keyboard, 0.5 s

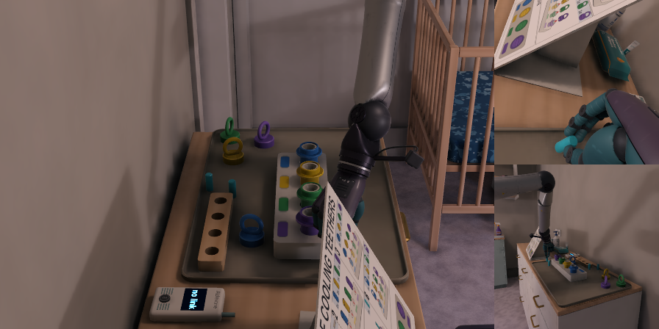R 147 778 1079, -1 100 0, -56 0 -83, 9, tips 14 33 124, 24 56 126, 6 57 125, -10 40 63, -21 39 57. Base. Camera 839, -2 48 87, 100 4 0

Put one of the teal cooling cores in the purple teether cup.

> a32 r76 w50 q17 x9 thumb 1 4 -2 index -1 -2 0 ring 0 0 -4 little 0 0 -3
